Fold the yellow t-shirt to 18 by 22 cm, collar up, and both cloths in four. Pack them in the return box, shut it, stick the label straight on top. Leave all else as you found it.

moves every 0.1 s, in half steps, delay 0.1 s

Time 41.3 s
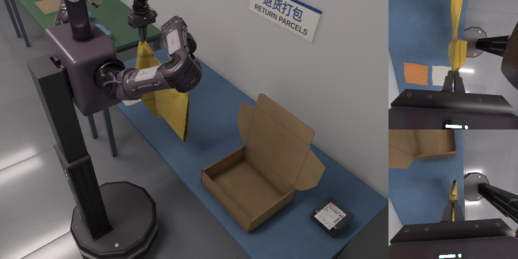C545 R497709518500600500421500439004e495635444 L447688579500600499422499438004e376613610

hold
hold
hold
hold
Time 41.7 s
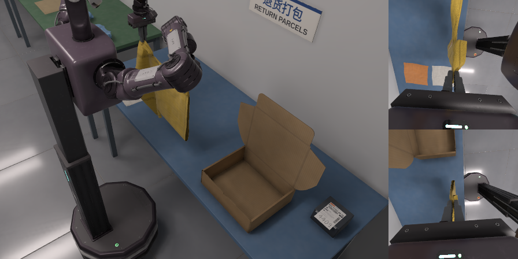C545 R497709518500600500421500439004e495635444 L447688579500600499422499438004e376613610

hold
hold
hold
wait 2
R501502503 L499504504501500498500
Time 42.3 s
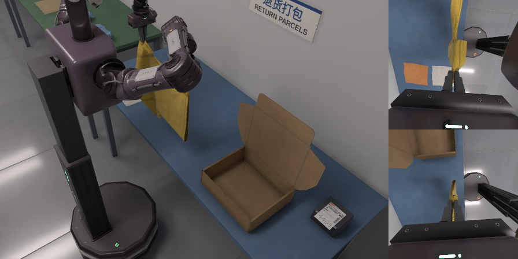C545 R497709518500600500421500439004e495635444 L447688579500600499422499438004e376613610

R506508506501498498500 L506508509
R512516508 L513514513501500498500
R518522512502500497500 L519520518504500498500
R522526517504500498500 L523526520505500496500
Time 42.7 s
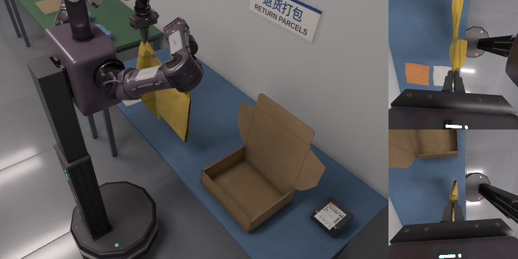C545 R499712519501600500421501438004e496636445 L450690582501600501422501438004e377614611

R523526520504500498500 L526528522503500495500
R523528520502500497500 L528528523503500495500
R524528521503500495500 L526528525503500495500
R526528522e509498523 L525528524
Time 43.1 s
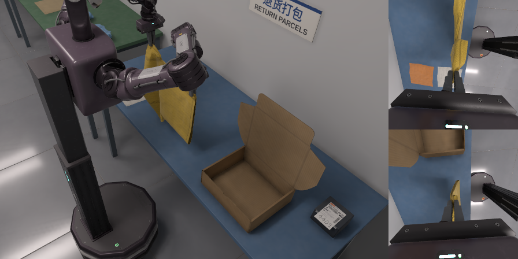C545 R505719524503600502422504438004e498637449 L456697587503600503422505438004e382616612

R528526523503500495500 L526528522502500497500
R526526525 L526528522503500495500e524506500
R526528525502500497500 L528528523503500495500
R528528523503500495500 L526526525503500495500
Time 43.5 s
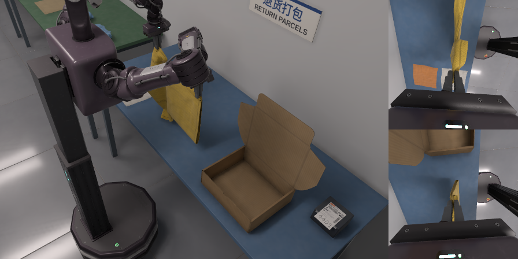C545 R512725530506600504422507438004e501637454 L463704592506600505422508438004e387618613

R528528523 L528528523
R526528522502500497500e518518524 L526528522503500495500
R526528522505500496500e520528521 L525528524
R526528522505500496500e517524521 L526528522503500495500
